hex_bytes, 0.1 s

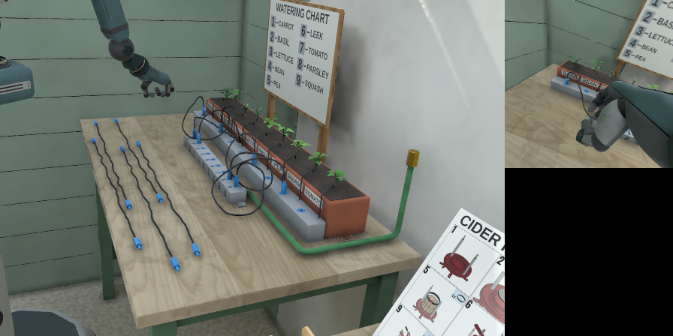R -294 445 1603, -11 91 39, 96 -1 29, 9, tips 17 30 106, 18 64 108, 6 43 74. Base. Camera 1427, 2 39 92, 100 -6 0

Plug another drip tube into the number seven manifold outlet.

6FB75D8AC7F9841875E7A800800800800800800800800800800800800
